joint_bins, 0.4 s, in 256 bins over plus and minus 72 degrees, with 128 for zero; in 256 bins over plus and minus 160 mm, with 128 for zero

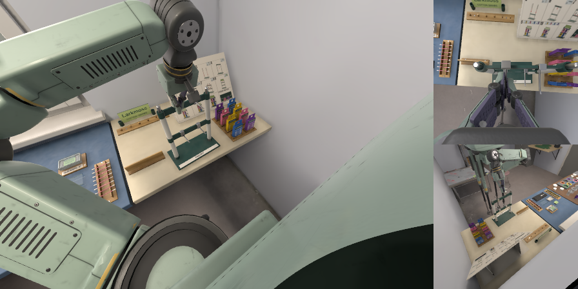R joints -41 115 61 120 76 99 92, 616 -159 309, 39 2 -92, 6 -100 0, 3. Torso joints 617. Base. Camera 219 -42 591, 53 -35 -77, -56 -83 0

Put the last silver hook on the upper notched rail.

128 127 129 129 129 127 127 0 128 128 128 128
